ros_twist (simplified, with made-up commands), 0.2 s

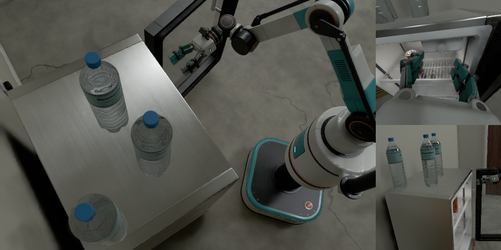R 748 -82 929, 56 79 -26, 71 -61 -34, 78. Camera 600 623 1995, 4 -39 -92, -96 -27 8

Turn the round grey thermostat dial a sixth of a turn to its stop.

twist: {linear: {x: -0.013, y: -0.025, z: 0.013}, angular: {x: -0.12, y: -0.02, z: 0.03}}
gripper: {position: 0.078}
